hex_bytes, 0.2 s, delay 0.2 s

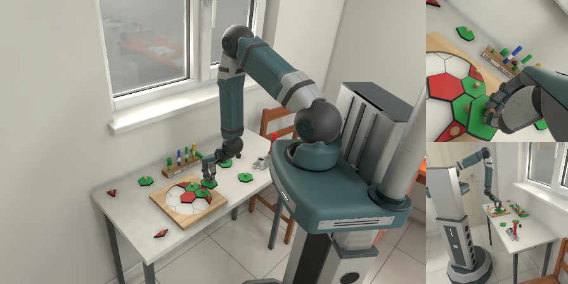R 15 766 959, 0 100 -6, -59 5 81, 5, tips 15 33 125, 24 53 126, 7 53 125. Base. Camera 859, 2 52 85, 100 -4 0

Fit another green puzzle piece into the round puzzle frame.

8DF7AA9117FB7F3731FFF800800800800800800800800800800800800
